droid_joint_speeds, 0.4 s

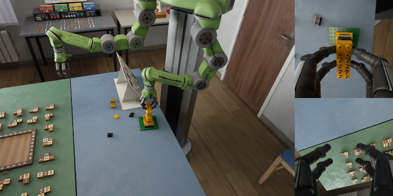R joints 35 22 53 37 120 148 44, 519 -498 323, 0 0 -100, 76 65 0, 54, tips 19 -35 147, 18 35 147, -18 35 146, -18 -35 147. L joints -47 -36 45 98 130 135 137, 263 3 155, 0 0 -100, -76 64 0, 25, tips 19 21 145, 18 -21 145, -18 -21 145, -18 20 145. Torso joints 847. Base. Camera 1038 633 1074, -59 -49 -65, -65 76 2

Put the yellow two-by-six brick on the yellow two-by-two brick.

[0.00, -0.01, 0.01, 0.00, -0.01, 0.01, -0.01, 0.57, 0.000, 0.000, 0.000, 0.000, 0.000, 0.000, 0.000, 0.000, 0.000, 0.000, 0.000, 0.000, -0.01, 0.02, -0.06, 0.00, 0.05, -0.07, 0.06, 0.92, 0.000, 0.000, 0.000, 0.000, 0.000, 0.000, 0.000, 0.000, 0.000, 0.000, 0.000, 0.000, 0.000, 0.000, 0.000, 0.000]
